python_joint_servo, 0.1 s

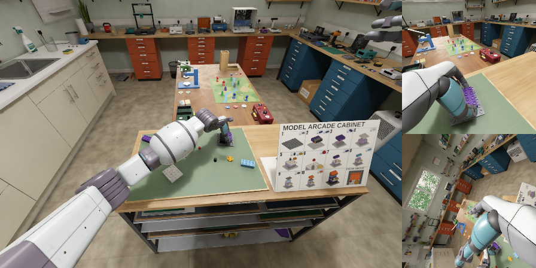R joints 26 60 38 136 -111 83 -54, 519 -417 617, 72 69 -12, 61 -70 -38, 119, tips 21 -14 152, 30 130 154, 6 130 155. L joints 62 11 -60 78 36 -55 57, 773 -204 51, -8 -45 -89, -99 16 1, 36, tips 21 -21 153, 21 -98 154, 8 -56 78. Torso joints 546. Camera 141 -6 670, 72 -5 -69, -7 -100 0
right.servo_j([0.451, 1.052, 0.655, 2.373, -1.931, 1.445, -0.951])
right.gripper.move(0.119)
right.move_thumb(0.021, -0.014, 0.152)
right.move_index(0.030, 0.130, 0.154)
right.move_middle(0.006, 0.130, 0.155)
left.servo_j([1.077, 0.191, -1.054, 1.369, 0.622, -0.958, 0.995])
left.gripper.move(0.036)
left.move_thumb(0.021, -0.021, 0.153)
left.move_index(0.021, -0.098, 0.154)
left.move_middle(0.008, -0.056, 0.078)
torso.move(0.546)

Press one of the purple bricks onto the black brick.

left.servo_j([1.073, 0.193, -1.054, 1.369, 0.621, -0.956, 0.994])
left.gripper.move(0.020)
left.move_thumb(0.024, -0.056, 0.145)
left.move_index(0.026, -0.064, 0.147)
left.move_middle(0.009, -0.056, 0.079)
